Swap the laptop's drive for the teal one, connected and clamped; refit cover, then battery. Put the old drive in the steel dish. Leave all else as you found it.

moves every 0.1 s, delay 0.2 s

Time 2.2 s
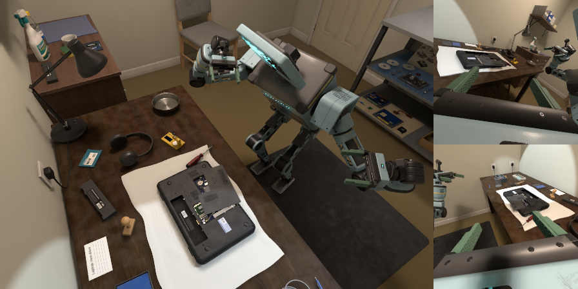C548 R514666495514532406404483479110e475714573 L617679389402508516515490598110e679741419

hold
R500498500e500496503 L500497500
R501491501e501489508 L501491501e507490503
R502484502e503480512 L501484501e511481506
R502478501e504475513 L501479501e511475505
R500475500e504472510 L501474501e510472503
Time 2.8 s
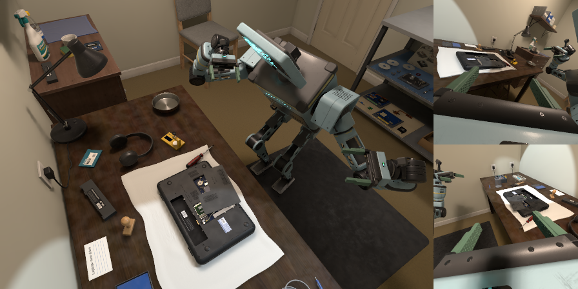C548 R515663495514532406404483479110e475712574 L617676389402508516515490598110e681739420

R500475500500500501500e504474508 L500475500500500501500e508473503
R500477500e504476508 L500478499e506475503
R500480500e504479508 L500480499500500500500e505477503
R499480500e504479506 L500479500e505476502
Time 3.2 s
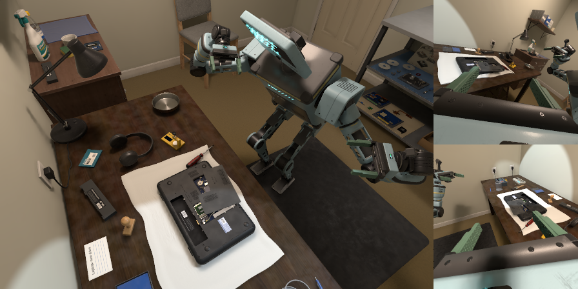C548 R515652495514532406404482479110e477699579 L618665389402507516515490598110e685727421

R499479500e504478506 L499479500e506476502
R500479499e503478506 L499479500e505476502
R500480499e503479505 L500480500e505477502
R499481500500500499500e503480505 L500481499e505478502
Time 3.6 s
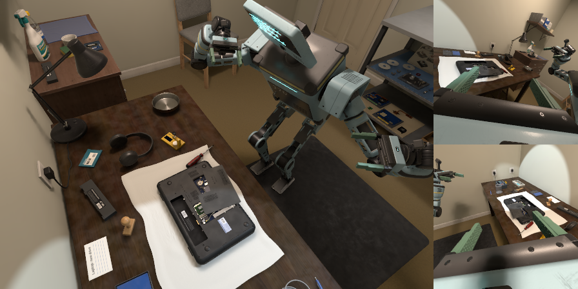C548 R515643495514532406404482479110e478689581 L618656389402507516515491598110e687716422

R499483500e503481506 L499483499e505479502
R499488499e504484508 L499488499e504482504
Re503491507 L499495499e503489504
hold
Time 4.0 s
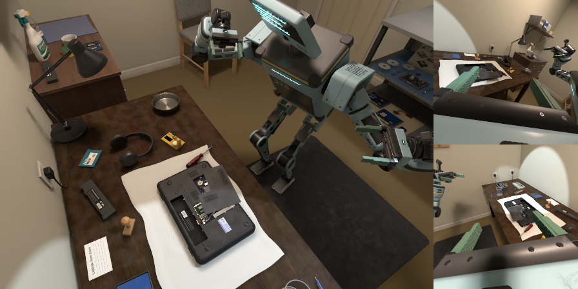C548 R515635495514532406404483479110e480680584 L617648389402507516515491598110e690706423

R500500500 L500500500
L500498500500500500500
hold
R500500500501500500482 L500500501500500499500
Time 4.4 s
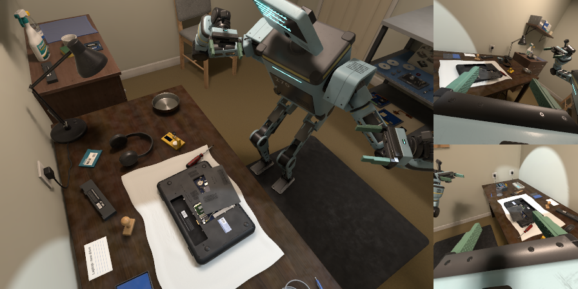C548 R514635495514532406404483479110e481678586 L617647389402507516515490598110e690704424

R499507499506503501500 L492505510499503496500
R497516498512507501464 L481512520497507492500
R496521498515509502500 L475515525497508490500
R495521498516509502475 L474516526497508490500
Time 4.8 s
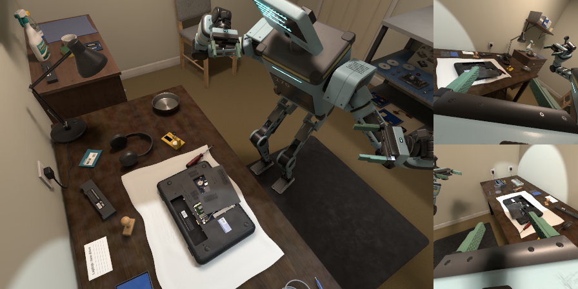C548 R514637494511538408403483481087e480677585 L615649392403512519518491598110e691703424

R496521498517508502500 L474516526496509490500
R496521498517508502489 L475516526496509490500
R496521499516509501500 L475516526496509490500
R497521499516509500500 L475515526496509490500
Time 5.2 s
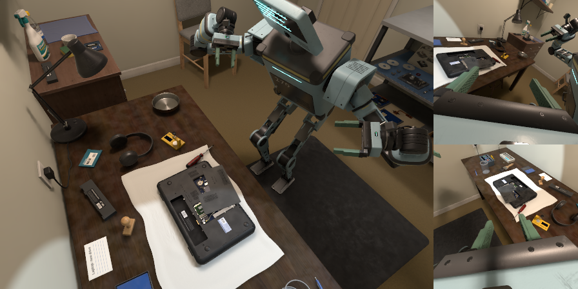C548 R512646493498560420402483490048e479669581 L603656403409528531530492595110e692698422

R497520499516509500500e499482486 L475515526495508490500
R497520499516509499500e500475493 L475515526495508491500
R498517500514507498500e500477496 L479513522496508492500e499467488
R498514501512506499500e501482496 L483510517496506494500e496473489
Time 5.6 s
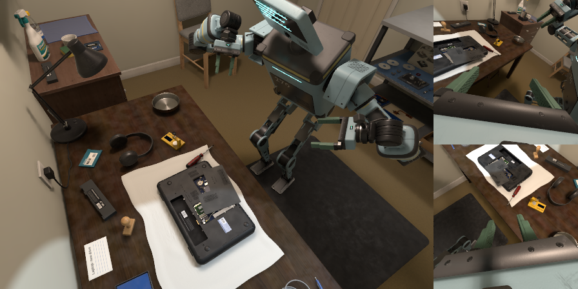C548 R511656492488578438401484500048e478662573 L591663415419544539541493591110e693688417

R498512500510505499500e501485496 L485508515496505495500e493479490
R499512500510505499500e501486495 L485509515497505495500e486488489
R499512500510505498500e502485494 L485510515496505495500e475503487
R499513500510506498500e503484494 L484511516496506494500e469514486
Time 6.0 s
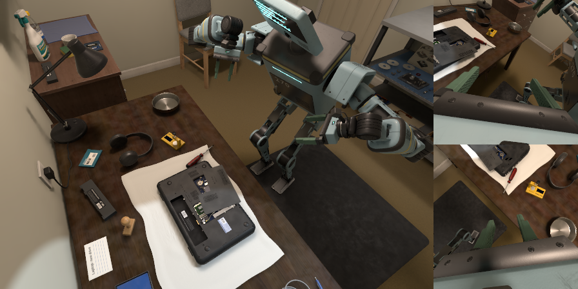C548 R510662493485588454401486506048e478654572 L584668422428554544548494587110e691675412

R499515500512507497500e504483493 L481512518495506494500e461516486
R499517500514507496500e504481490 L478513521493507493500
R499518500515508495500e505480489 L477515524493508492500
R499518500515509495500e505483487 L476515524493509492500
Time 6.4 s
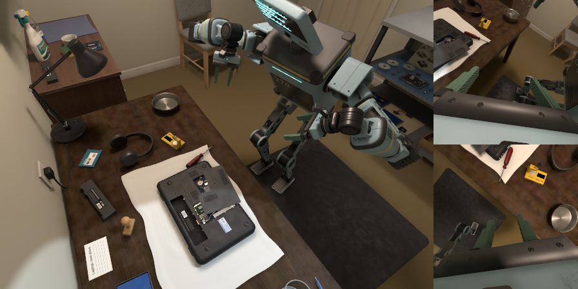C548 R510669492484595472402488513048e479647569 L576673430438563546556495583110e678679406

R500518500515509495500e505488483 L476515524492509492500
R500518500515508494500e505490483 L476515523492508493500
R500518500515508493500e505492483 L476515523492508493500
R500518500515509493500e505493483 L476515523492509493500
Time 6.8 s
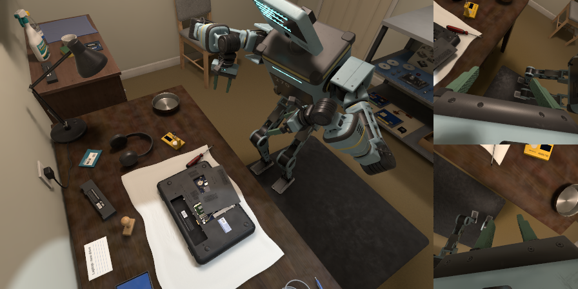C548 R509677492490599497403491524048e481640563 L565680441453576545566497575110e655683401

R501518500514509492500e504498483 L476514523492509494500
R501517500513508492500e504499484 L476515523491508494500
R501516500514508492500e504501483 L478515521491508494500
R502514499514509491500e504503482 L479516520491508495500
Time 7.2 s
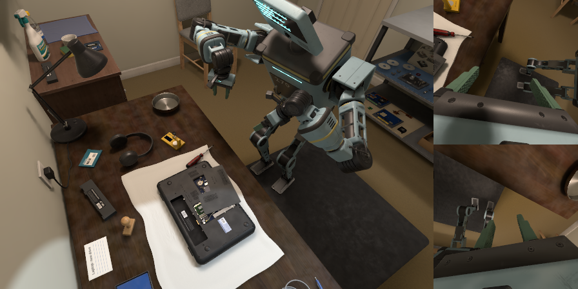C548 R510685492503598520406495535048e484637555 L554686451467585540575498566110e633683401

R502518499513509491500e504504483 L480519518492508496500
R502525500513508491500e503510483 L482523516493507496500
R502522500510506493500e501513488 L488519511495505497500
R501511500505503497500e500508495 L495509505497503498500
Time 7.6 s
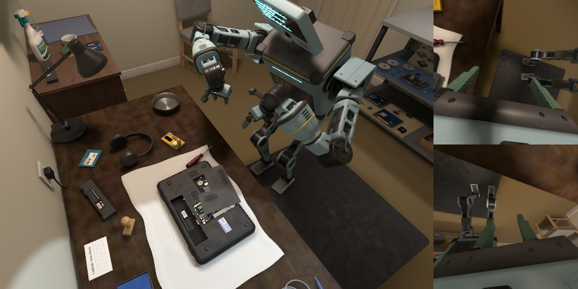C548 R510693492519590538411499546048e485638547 L545694459479592532583500556110e616681406

Re500501500
hold
R500500500499500500500 L500500500
hold
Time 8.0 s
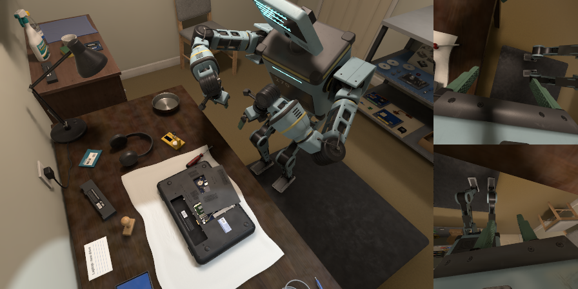C548 R511697492525586544413500550048e486642544 L543698461483594529585499553110e610682408

hold
B502501499
B507505497
R500500499 B514511495
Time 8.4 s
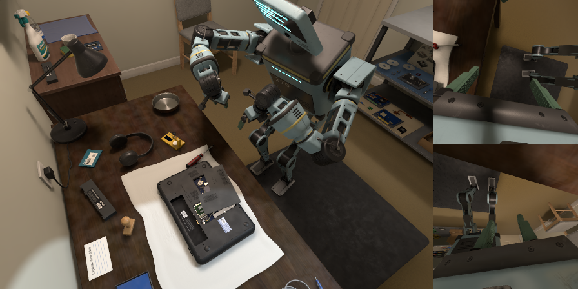C548 R510697492525587543413500550048e486642544 L543698461482594529585499553110e611682408

B522517492
B530521490
B536525488
B541529486
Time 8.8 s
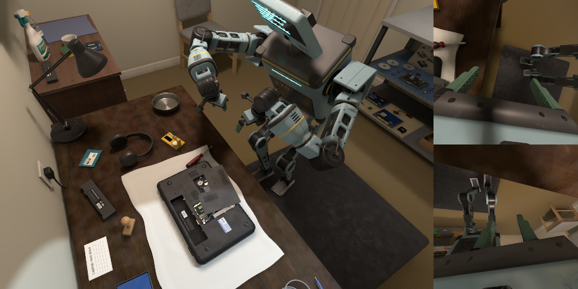C548 R508697485526587542414500552048e485642539 L540698454483594529586500552110e607682402

B544532484
B547534483
B549535482
B549534482
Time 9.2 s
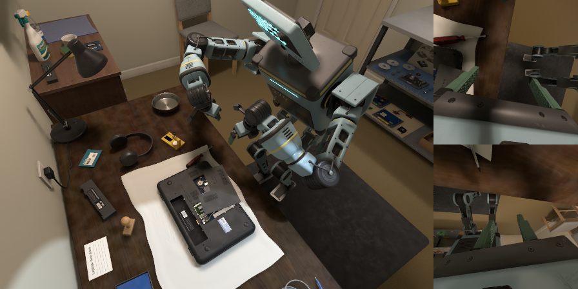C548 R501697468528587541417500556048e480642524 L531698435484594530588499548110e597682381

B548533483
B545532484
B541530485
B536526487
